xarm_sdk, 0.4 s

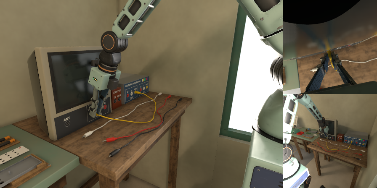R 614 93 56, 38 4 -93, 8 -100 -1, 14. Camera 106 510 318, 55 -78 -29, -82 -57 0
arm.set_servo_cartesian([614.0, 93.1, 56.5, -179.3, -22.3, 4.2])
arm.set_gripper_position(86)

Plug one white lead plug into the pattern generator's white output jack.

arm.set_servo_cartesian([612.3, 93.0, 57.4, -179.3, -22.3, 4.2])
arm.set_gripper_position(133)
